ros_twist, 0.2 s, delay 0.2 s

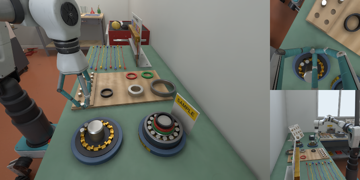R 494 -228 943, 0 1 -100, 98 18 0, 10, tips 0 -21 199, 6 3 200, -6 3 199. Base. Camera 657 -576 1270, 5 80 -60, 100 -4 3

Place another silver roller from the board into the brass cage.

twist: {linear: {x: 0.023, y: -0.153, z: -0.050}, angular: {x: 0.00, y: 0.03, z: 0.11}}
gripper: {position: 0.000}
thumb: {thumb_x: 0.000, thumb_y: 0.000, thumb_z: 0.000}
index: {index_x: 0.000, index_y: 0.000, index_z: 0.000}
middle: {middle_x: 0.000, middle_y: 0.000, middle_z: 0.000}
cmd_vel: {linear: {x: 0.000, y: 0.000}, angular: {z: 0.00}}
